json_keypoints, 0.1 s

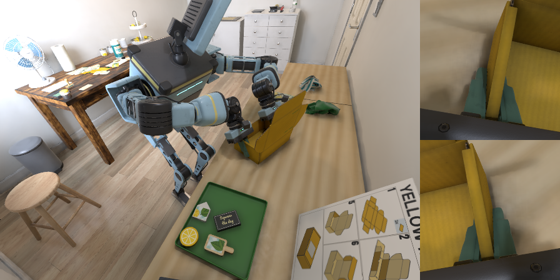R 557 -57 24, 54 -9 -84, -16 -99 0, 9. L 587 151 26, 55 -8 -83, -16 -99 0, 9. Base. Camera 836 -555 594, -53 54 -66, 75 66 -7
{"right": {"points": [492.3, -47.1, 124.5, 559.5, -43.2, 24.1, 554.8, -71.6, 24.0]}, "left": {"points": [521.5, 160.8, 125.9, 584.9, 136.2, 25.9, 589.5, 165.2, 26.0]}, "base": [0.0, 0.0, 0.000]}

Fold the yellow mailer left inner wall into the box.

{"right": {"points": [492.6, -46.9, 124.4, 562.8, -24.0, 23.9, 551.8, -90.7, 23.8]}, "left": {"points": [522.1, 161.5, 125.8, 584.3, 128.5, 25.9, 591.5, 174.3, 26.0]}, "base": [0.0, -0.1, 0.000]}
